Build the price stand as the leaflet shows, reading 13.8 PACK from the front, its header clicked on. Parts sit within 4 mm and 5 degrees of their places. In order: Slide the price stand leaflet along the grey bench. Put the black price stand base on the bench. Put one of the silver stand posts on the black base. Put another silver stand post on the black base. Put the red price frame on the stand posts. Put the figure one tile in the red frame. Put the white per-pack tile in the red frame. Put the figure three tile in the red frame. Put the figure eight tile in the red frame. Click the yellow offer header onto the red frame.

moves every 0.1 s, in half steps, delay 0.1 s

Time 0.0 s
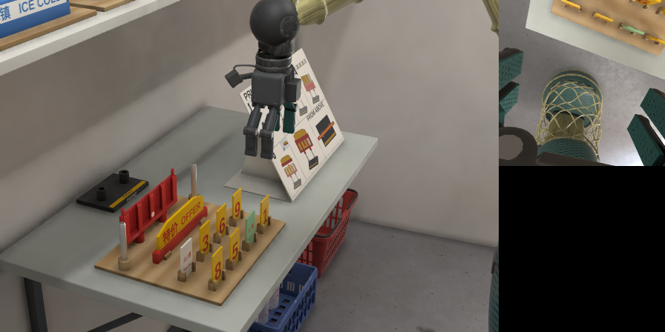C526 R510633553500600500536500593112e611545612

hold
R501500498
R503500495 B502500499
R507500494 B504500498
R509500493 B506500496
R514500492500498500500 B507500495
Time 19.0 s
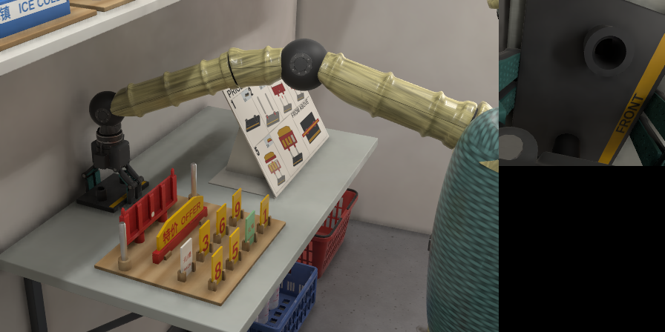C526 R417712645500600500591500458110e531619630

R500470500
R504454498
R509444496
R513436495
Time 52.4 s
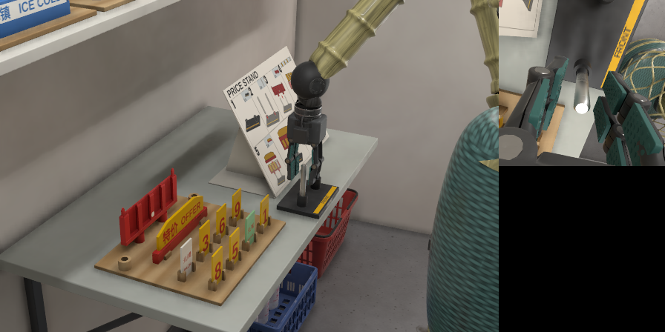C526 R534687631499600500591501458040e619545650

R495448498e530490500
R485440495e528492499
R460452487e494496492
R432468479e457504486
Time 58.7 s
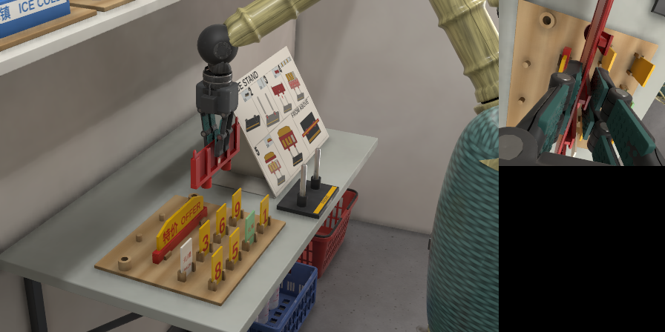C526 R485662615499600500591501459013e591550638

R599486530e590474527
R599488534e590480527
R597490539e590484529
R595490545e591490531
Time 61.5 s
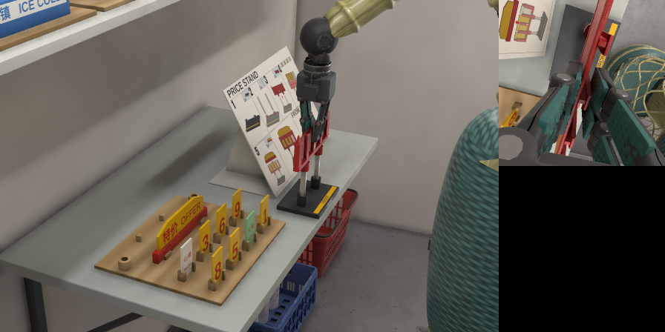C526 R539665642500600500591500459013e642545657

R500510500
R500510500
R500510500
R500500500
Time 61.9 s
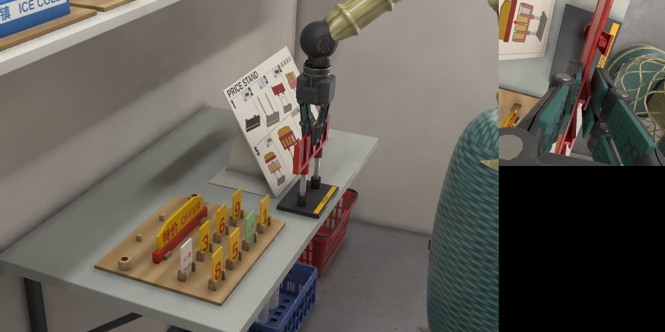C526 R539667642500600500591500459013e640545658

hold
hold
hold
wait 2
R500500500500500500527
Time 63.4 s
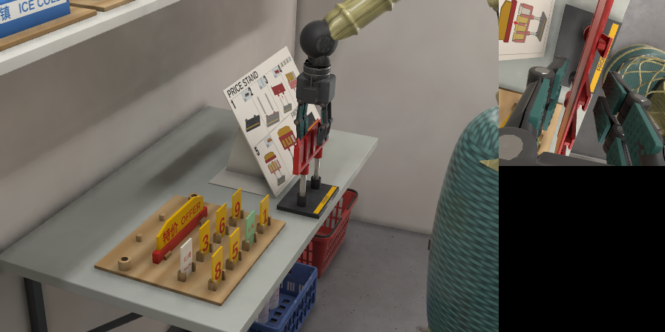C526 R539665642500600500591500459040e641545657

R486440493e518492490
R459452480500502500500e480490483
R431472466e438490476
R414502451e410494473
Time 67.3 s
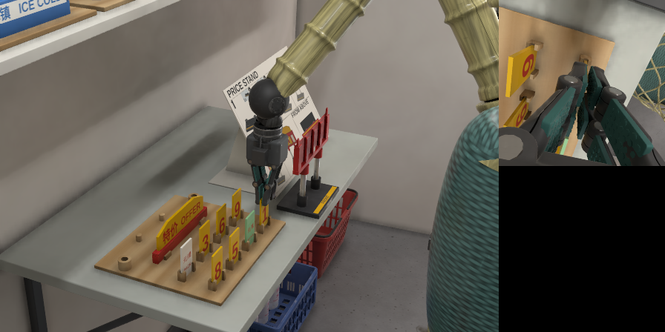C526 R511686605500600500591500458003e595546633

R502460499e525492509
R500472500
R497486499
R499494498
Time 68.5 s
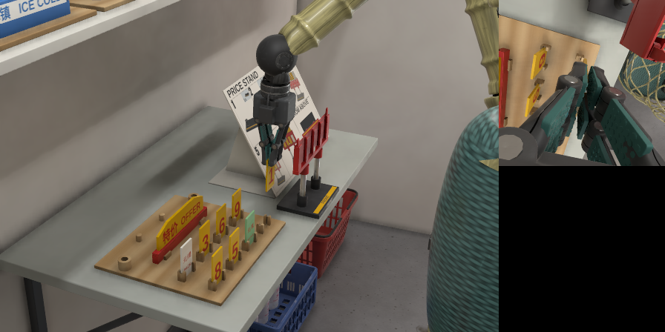C526 R514663611499600500591501458003e610541638

R531404543501498497500e581490522
R538408545e580494520
R549420544e583508543
R557438541e580530577
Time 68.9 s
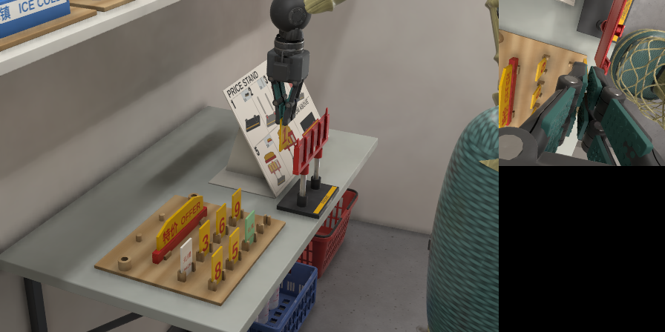C526 R522643620500600500591500458003e629539644

R551468533e561540583
R537492521e539538566
R520502507e517522536
Re504506514
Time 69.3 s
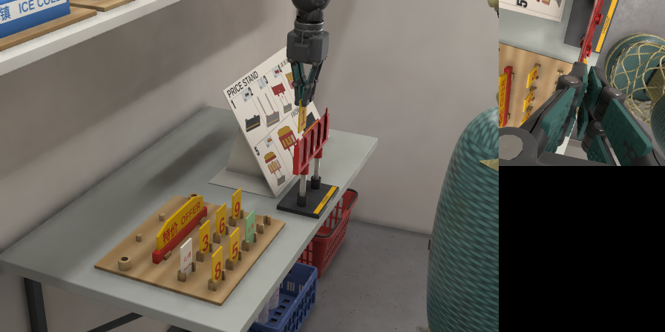C526 R532637627500600500591500458003e643546659

hold
hold
R500502500
R499504498e499508509
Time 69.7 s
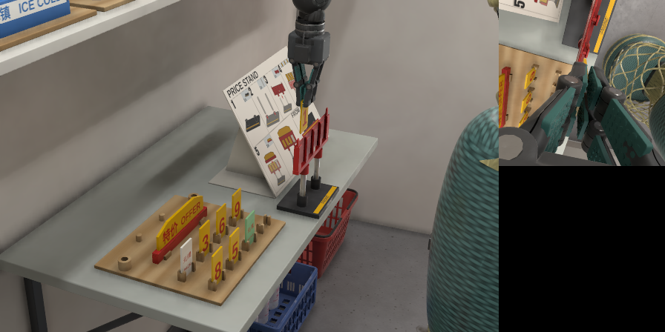C526 R532637627501600500591500458003e643547661

R499508498e498514520
R500510500e496516526
R500510500e497516523
R499512498e498512516
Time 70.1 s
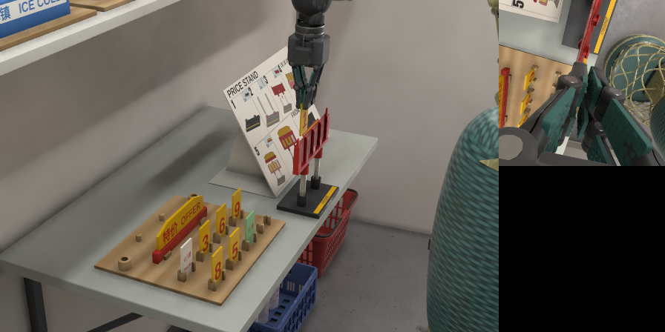C526 R532639627500600500591500458003e642549664

R499510498
R500510500
R500510500501500502500
R499510498
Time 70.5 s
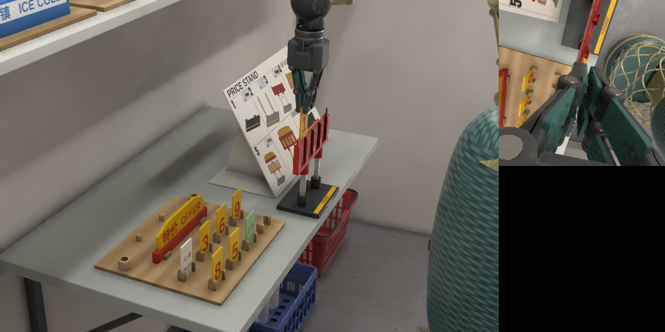C526 R532641626500600500591500458003e641551666

R501510497
R499510498
R500510500
R500510500
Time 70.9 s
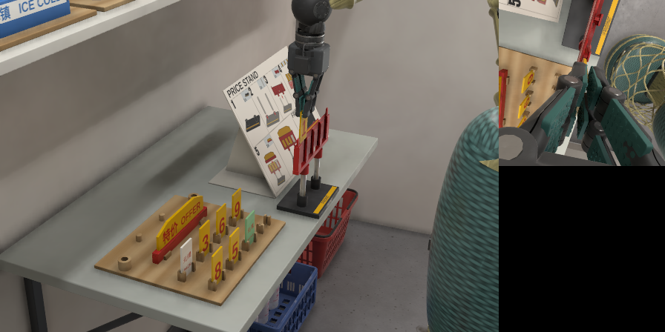C526 R532643626500600500591500458003e641551666

R500510500
hold
R499502498
hold
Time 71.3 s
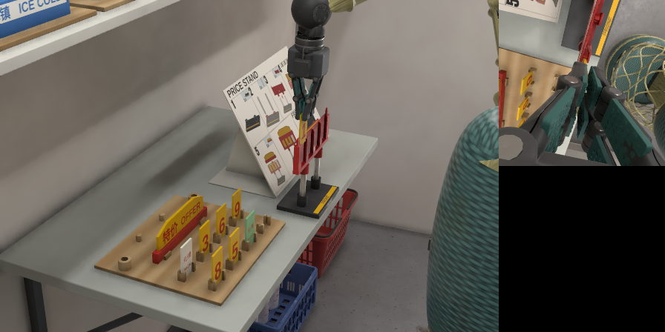C526 R532645626500600500591500458003e640551666

hold
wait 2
R500508500
R500518500e493506509
R500530500
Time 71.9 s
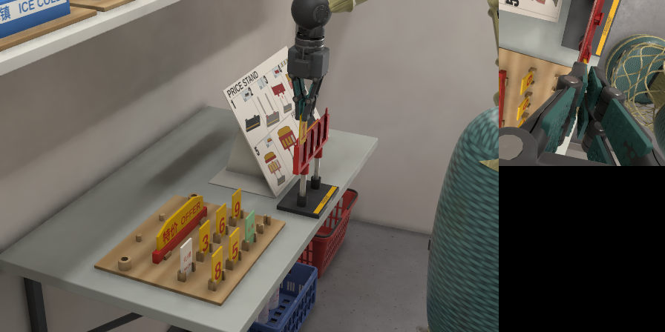C526 R532646626500600500591500458003e640551666

R500538500
R501540497
R501538497e484508509
R500530500e487510510
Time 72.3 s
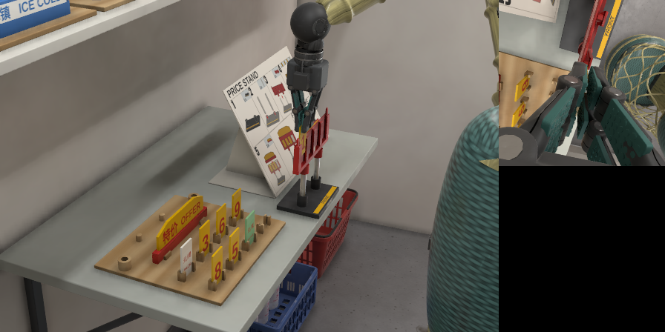C526 R532654626500600500591500458003e637552667

R498522501
R500510500
R501502497
hold
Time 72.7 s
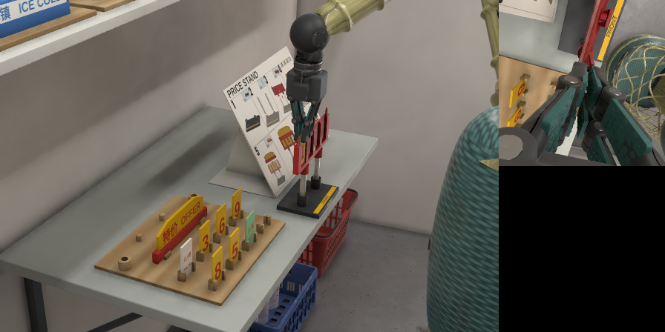C526 R532658626500600500591500458003e635553668

hold
R500500500499500498534
hold
hold
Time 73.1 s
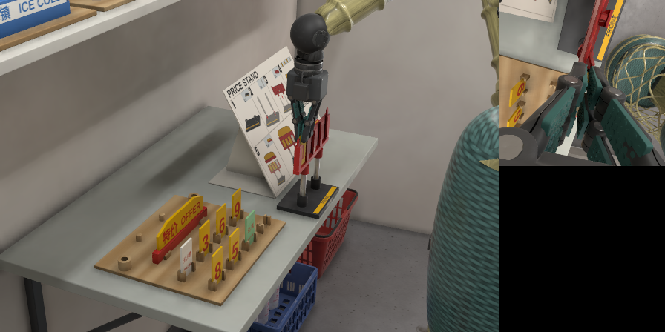C526 R532659626500600500591500458007e635553668

hold
hold
hold
hold
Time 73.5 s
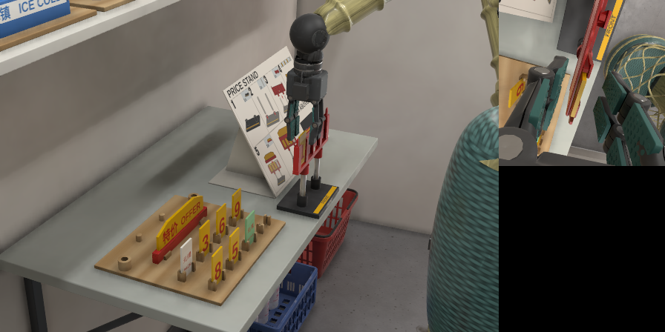C526 R532659626500600500591500458040e635553668

hold
R499484498
R496470495
R483460479
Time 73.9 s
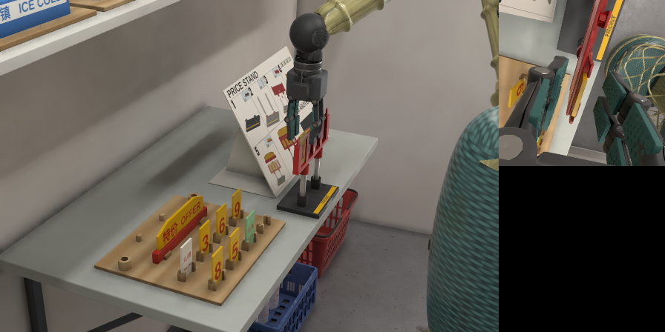C526 R532657626500600500591500458040e635553668

R467462462e472486475
R449482441e442484466
R437504429e420484455
R432518422e409488449
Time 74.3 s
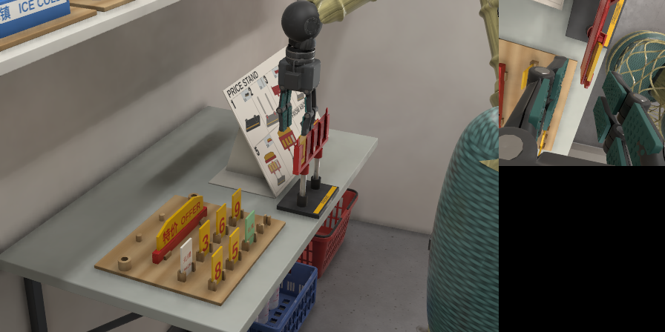C526 R526650619500600500591500458040e629550662

R432526422e407494450
R431530425e407500450
R431534425e409504449
R431536425e411508449
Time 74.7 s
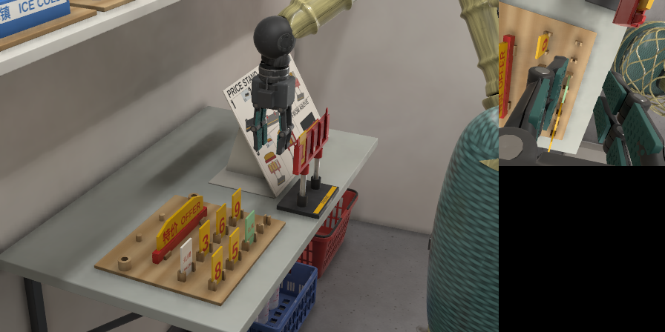C526 R511655602501600500591499458040e609548651

R434536426e413512448
R435538428e416518446
R433538429e418522446
R433540428e418526445
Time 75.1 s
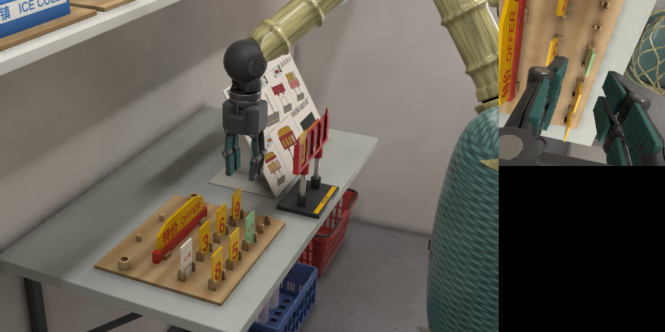C526 R497663586501600500591499458040e590551639

R433542428e420528445
R433544428e424532443
R434544430e426536444
R437542433e432538446
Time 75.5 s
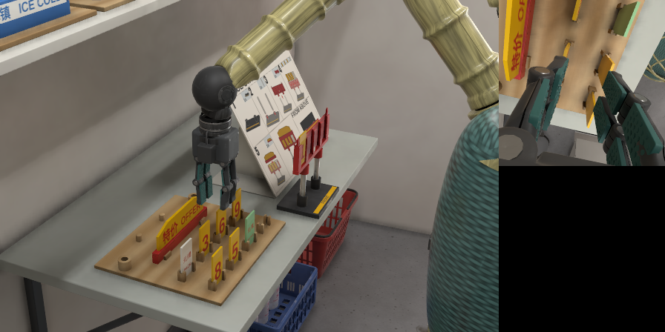C526 R480673568501600500591499458040e568559623

R442540440e440538450
R457530455e455530460
R472520470e472520475
R487508486
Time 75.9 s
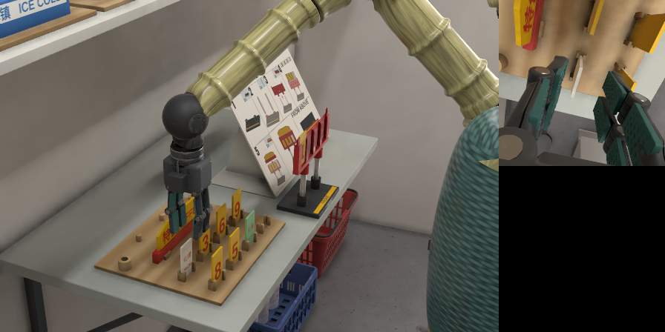C526 R470680557501600500591499458040e559565615

hold
R500500500
hold
R500502500
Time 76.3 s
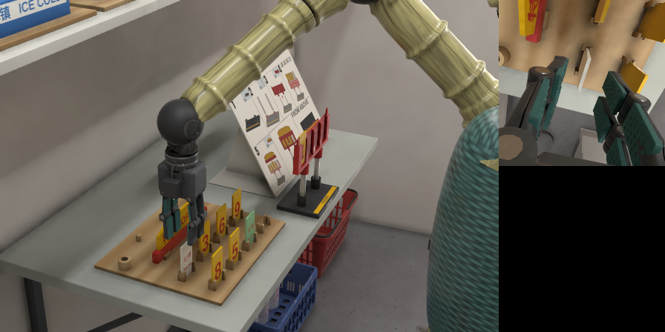C526 R468681555500600500591500458040e557566613

R500508500
R500516500
R500526500
R500534500500502500500
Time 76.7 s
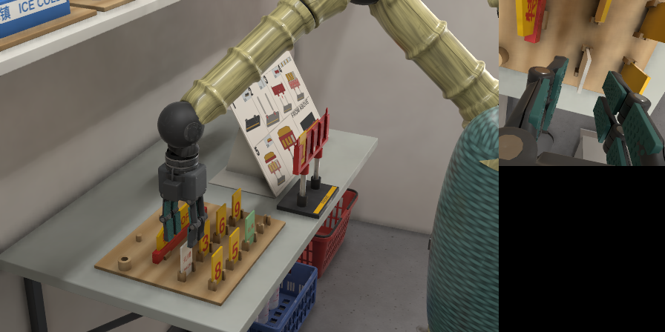C526 R468683555500600500591500459040e556567613

R502530499
R502520499e493510503
R500510500
hold
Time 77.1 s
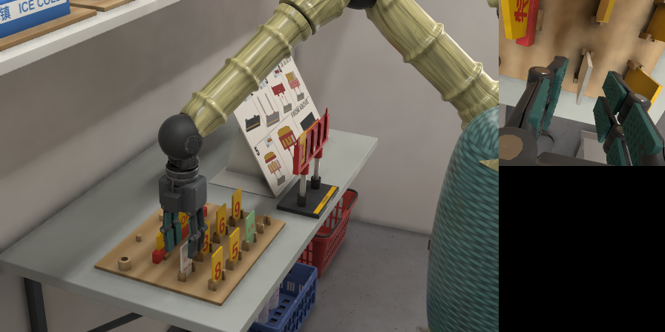C526 R469689555500600500591500458040e554569612

R500500500
R502498499500500500460
hold
R500500500
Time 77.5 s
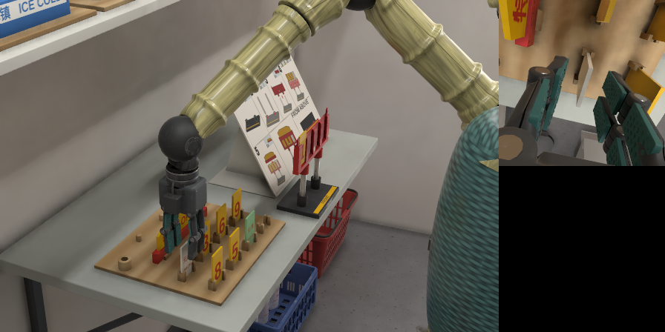C526 R469690555500600500591500458037e554569613

hold
hold
hold
hold
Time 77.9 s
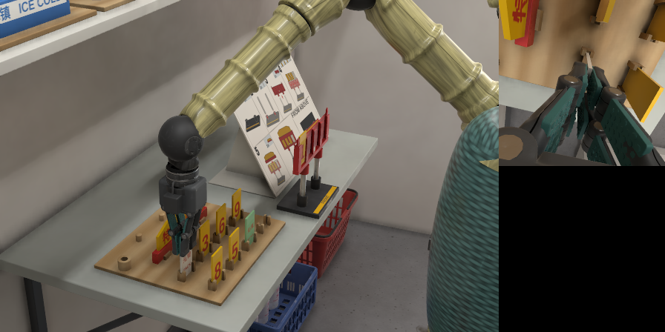C526 R468690555500600500591500458003e554569613

hold
R500490500
R500478500
R500462500
R500454500
R500458500e516486506
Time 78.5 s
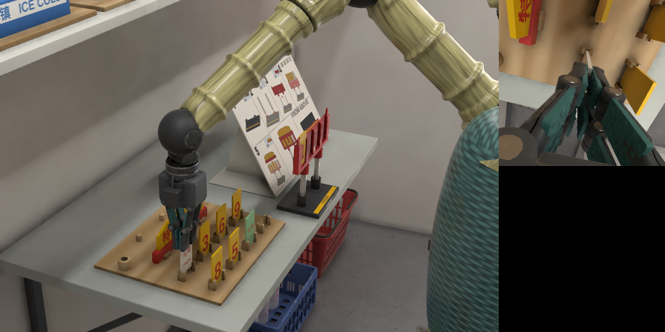C526 R468685555500600500591500458003e556567613

R502470499500498500500e510492509
R500486500e504496505
R500496500500500500500e501498502
hold
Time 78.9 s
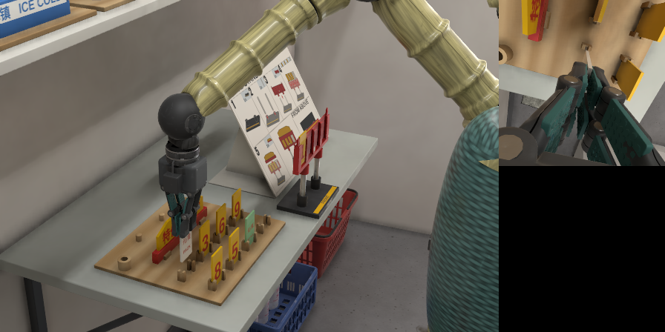C526 R469679556500600500591500459003e558565614

R500500500
R503498501
R513492505
R528484514
R548472532e544468533
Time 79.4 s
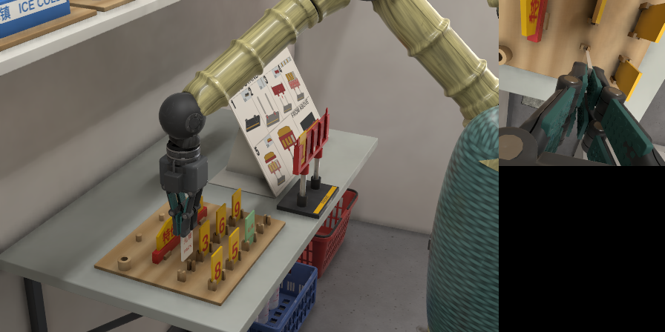C526 R470678556500600500591500458003e559564614

R564464549e561462548
R569460566e572462558
R567460576e574466562
R560460581e575472564
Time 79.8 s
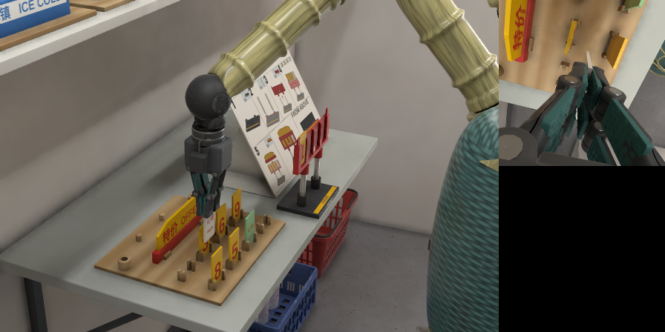C526 R482671566499600500591501458003e572556624

R557460582e575478564
R557460584e577482563
R557458584e580484562
R557458584e581488559
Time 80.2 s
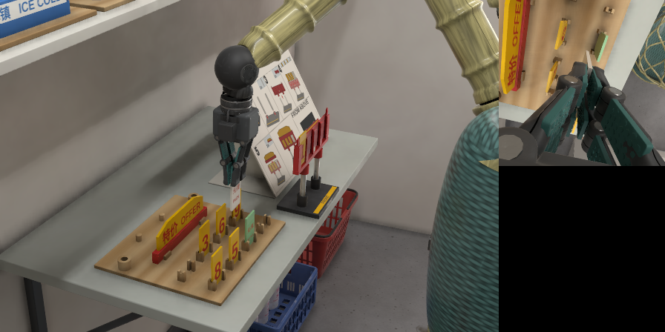C526 R495663584499600499591500458003e589551638

R555458585e582490556
R557460584e584494556
R557460582e585498553
R557460584e588504550
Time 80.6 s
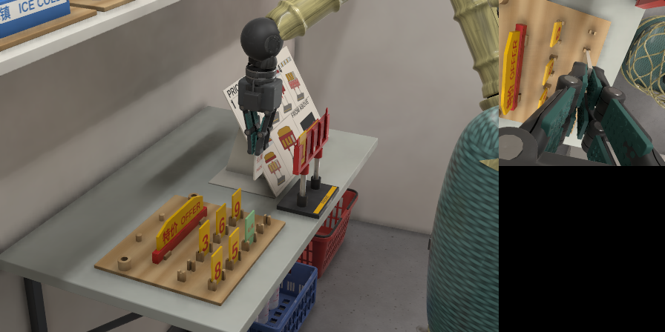C526 R507654602499600499591500458003e607549651

R559460584e590508549
R559462584e589510547
R561464583e589512545
R562468585e588518543
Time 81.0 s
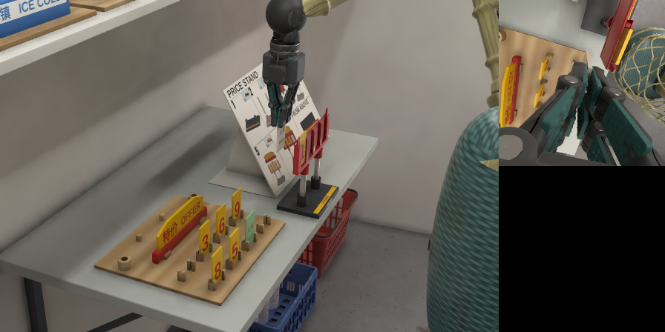C526 R520645621499600499591500458003e627551663

R562470585e587524541
R563474586e586528540
R563478586e584530538
R559486584e578534536
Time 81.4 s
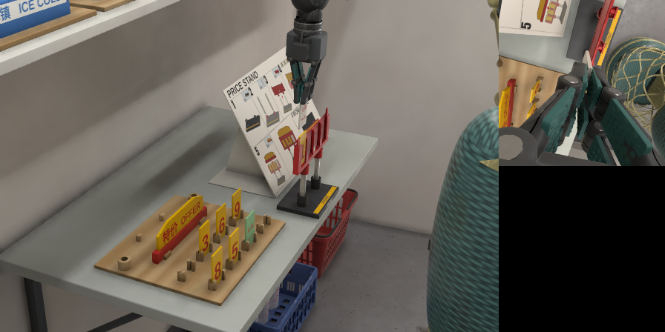C526 R533639639499600499591500458003e647556673

R555492579e571538535
R543498560e551546539
R527502538e531548541
R512502519e514530527
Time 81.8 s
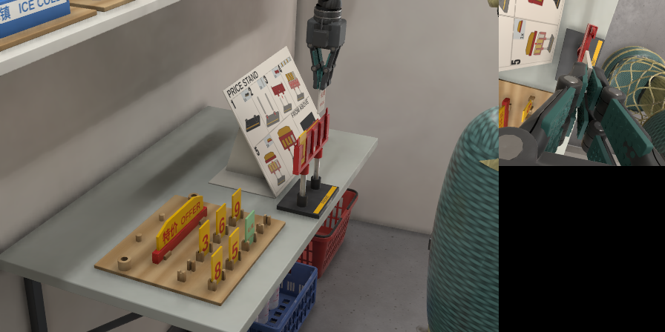C526 R545637655499600499591500458003e662565682

R502500506502500499500
hold
hold
hold
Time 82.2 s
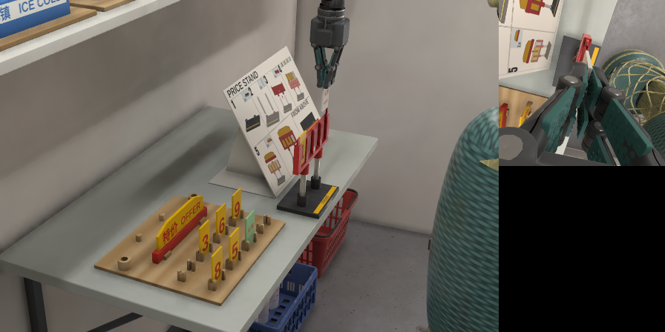C526 R547637658500600500591500458003e664569685

R500504500e499510509
R500506500e497520519
R498510501e496522521
R498510501e495522519
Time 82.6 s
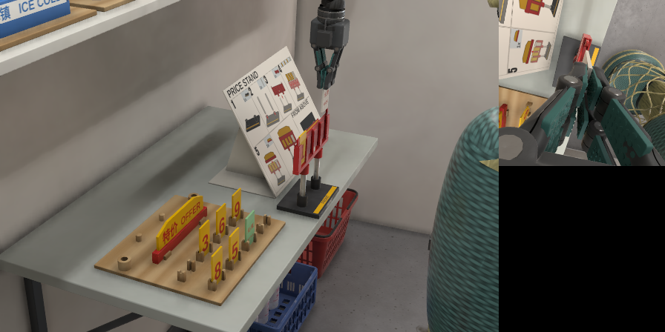C526 R547638658500600500591500458003e663571687

R499510498e496522517
R499510498e496522517
R499510498e495522519
R500510500e496520517
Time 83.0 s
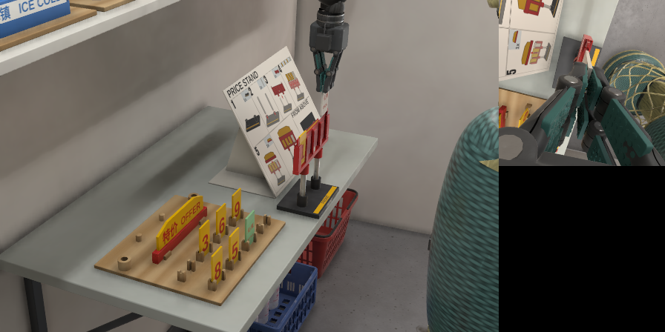C526 R547640658500600500591500458003e662576691

R500510500e498514510
R499510498
R499510498
R499510498
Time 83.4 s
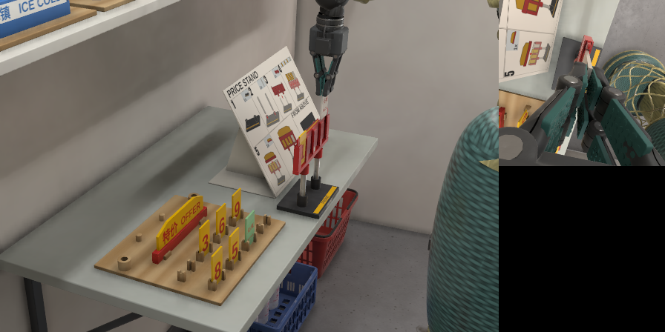C526 R546643658500600500591500458003e662579693

R500510500
R500508500
R499506498
hold
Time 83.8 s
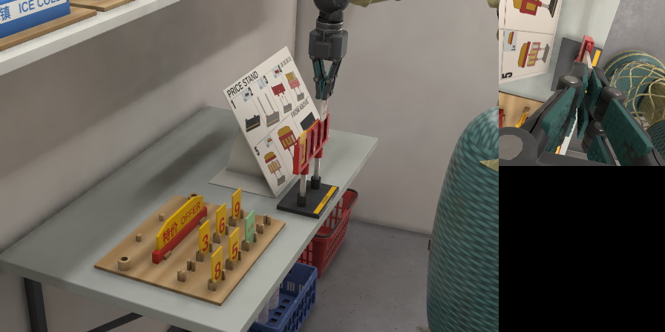C526 R546645658500600500591500458003e661579693

hold
R500498500
R500500500
R500506500
R499516498
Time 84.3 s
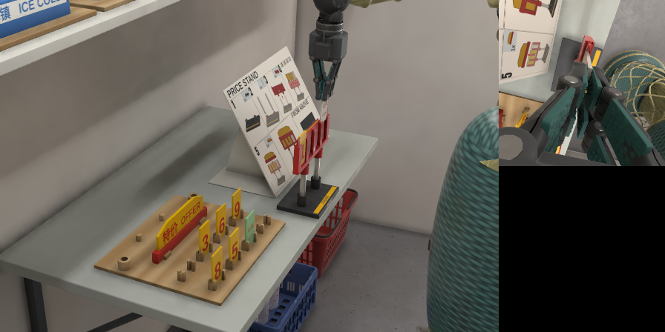C526 R546645658500600500591500458003e661579693

R499528498
R499538498e494514511
R500542500e495516513
R500540500e496514510
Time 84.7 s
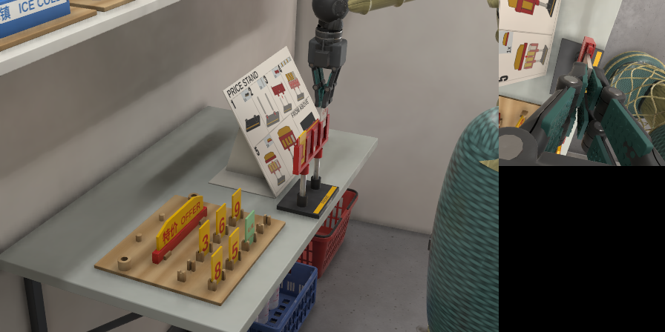C526 R546651658500600500591500458003e660581695

R501530497
R501520497
R499510498
hold
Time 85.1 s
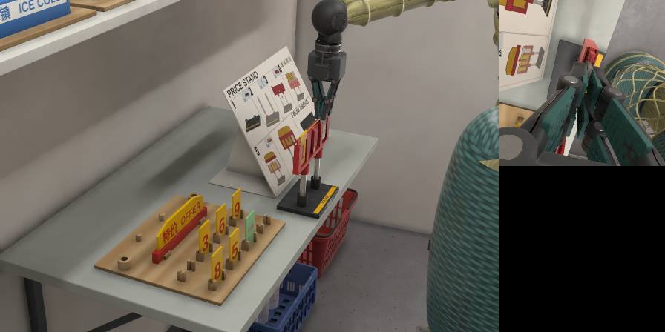C526 R547658658500600500591500458003e659583696

hold
R500500500500498500534
hold
R500500500500500500500
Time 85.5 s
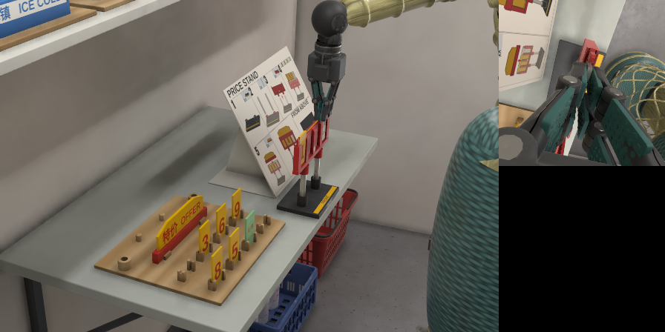C526 R546658658500600500591500459011e659583696

hold
hold
hold
hold
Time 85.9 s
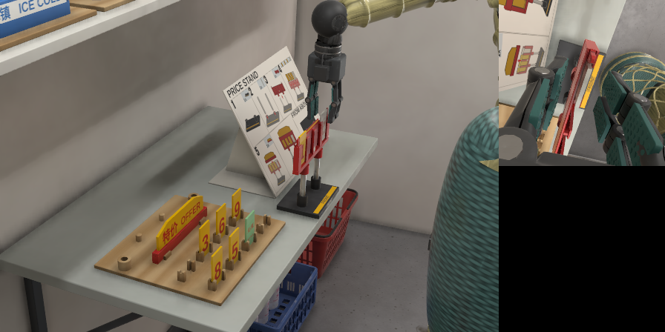C526 R546659658500600500591500459040e659583696

R499484498
R495468493
R478458479e479474485
R457460460e454462478
